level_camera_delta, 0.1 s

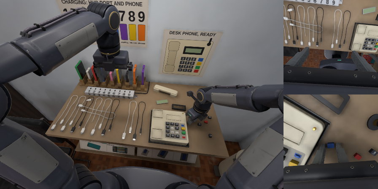R 284 633 359, 0 100 0, 88 0 47, 28. L -104 344 382, 0 100 0, 99 0 -12, 110. Base. Camera 1511, 0 75 66, 100 0 0

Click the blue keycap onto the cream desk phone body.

R500500500500500500472 L500500500500500500500 B500500500
